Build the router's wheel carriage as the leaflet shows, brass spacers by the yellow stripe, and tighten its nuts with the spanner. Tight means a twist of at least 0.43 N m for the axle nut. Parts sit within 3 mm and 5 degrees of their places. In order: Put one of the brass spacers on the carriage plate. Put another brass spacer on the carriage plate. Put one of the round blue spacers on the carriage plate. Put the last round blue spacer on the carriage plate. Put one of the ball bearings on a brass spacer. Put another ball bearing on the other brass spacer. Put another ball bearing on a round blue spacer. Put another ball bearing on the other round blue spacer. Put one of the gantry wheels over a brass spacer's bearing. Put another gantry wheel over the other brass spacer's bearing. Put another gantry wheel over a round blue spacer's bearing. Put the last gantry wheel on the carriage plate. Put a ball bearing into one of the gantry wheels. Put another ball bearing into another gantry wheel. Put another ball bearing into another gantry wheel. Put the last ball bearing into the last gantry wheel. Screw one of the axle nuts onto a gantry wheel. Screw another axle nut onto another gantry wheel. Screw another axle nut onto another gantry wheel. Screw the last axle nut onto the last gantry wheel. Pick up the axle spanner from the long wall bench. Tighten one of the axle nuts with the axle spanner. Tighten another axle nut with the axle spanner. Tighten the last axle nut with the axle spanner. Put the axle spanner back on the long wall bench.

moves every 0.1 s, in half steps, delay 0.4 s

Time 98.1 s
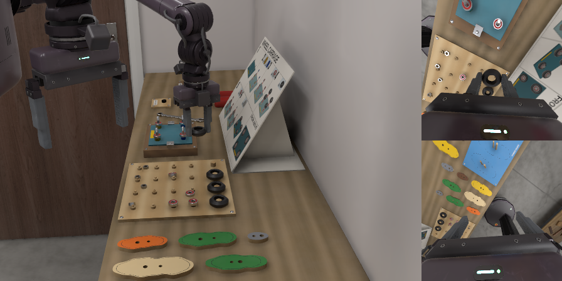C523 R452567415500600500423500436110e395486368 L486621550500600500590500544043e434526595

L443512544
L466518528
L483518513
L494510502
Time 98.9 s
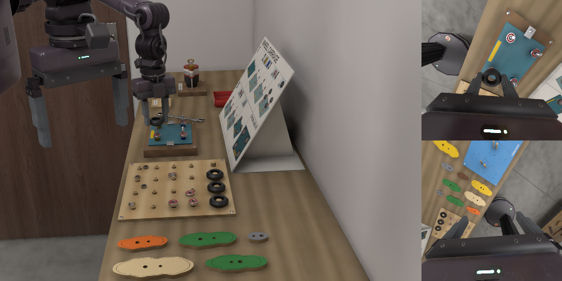C523 R452567416500600500423500436110e395486369 L459624573500600500590500544043e404528613

L498502500
L498506500
L498510500
L498510498
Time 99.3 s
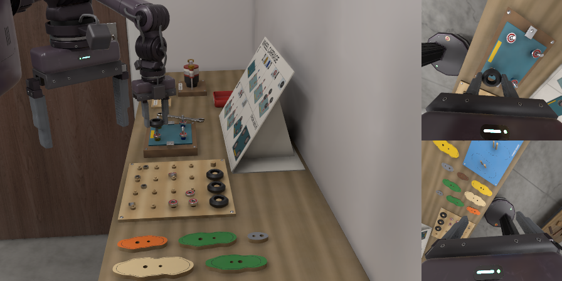C523 R452567416500600500423500436110e395486369 L459625573500600500590500544043e404528613

L498514498
L498520498
L498524500
L500522500
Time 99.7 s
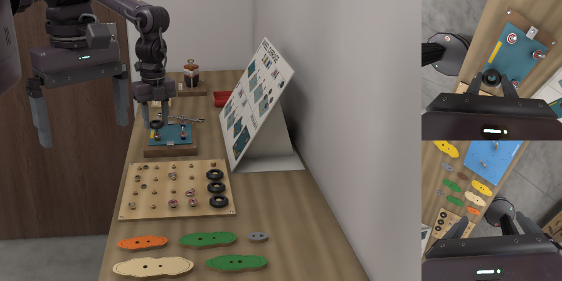C523 R452567416500600500423500436110e395486369 L459627573500600500590500544043e404528613

L498516500
L498508498
L498502498
hold
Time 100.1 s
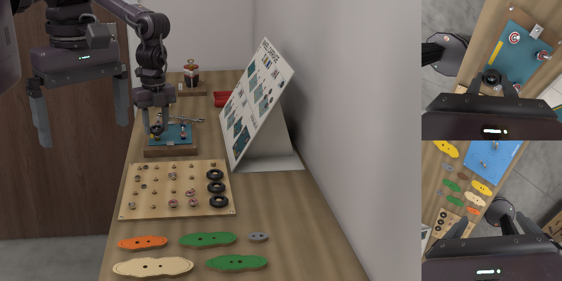C523 R452567416500600500423500436110e395486369 L459631573500600500590500544043e406529612

hold
L498498500500500500510
L498498500500500500507
hold
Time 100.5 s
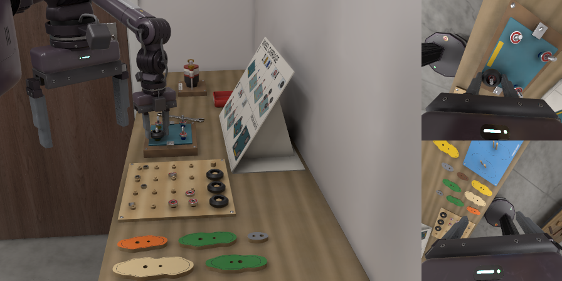C523 R452567416500600500423500436110e395486369 L459634573500600500590500544043e407529612

hold
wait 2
L498500498
hold
hold
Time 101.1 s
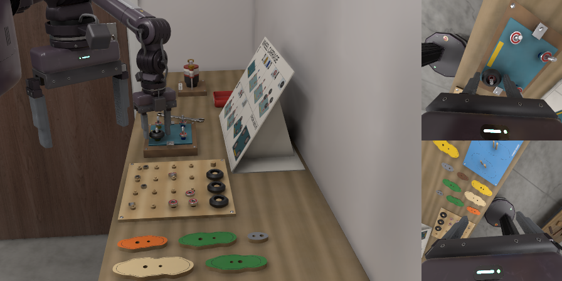C523 R452567416500600500423500436110e395486369 L459634573500600500590500544052e407529612

hold
L498474500
L500450498
L509448485500498500500
L522460468500496500500
Re504498504 L544472441500494500500e570484471
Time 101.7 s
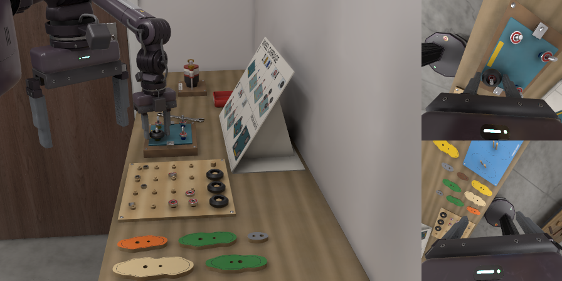C523 R452567416500600500423500436110e395486369 L459634573500600500590500544050e407529612

L563484419502492500500
L574492411502490500500
L574498407500488500500
L572498405500490500500
